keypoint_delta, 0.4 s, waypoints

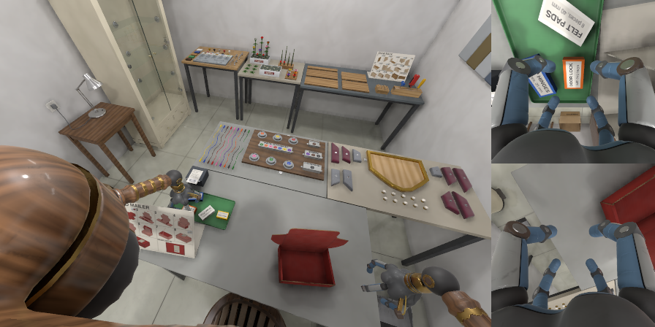R 561 953 122, -11 99 9, -15 -10 98, 90, tips 0 -55 179, 54 0 178, 0 55 179, -54 0 179. L -357 1046 550, 0 100 0, 47 0 -88, 95, tips 0 57 179, 58 0 179, 0 -58 179, -58 0 179. Base. Camera 1131, 0 77 64, 100 0 0

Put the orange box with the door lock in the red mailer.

R500500500501500496499500505t500500500i500500500m500500500r500500500 L499557502500501504502501495t500500500i500500500m500500500r500500500 B500500500
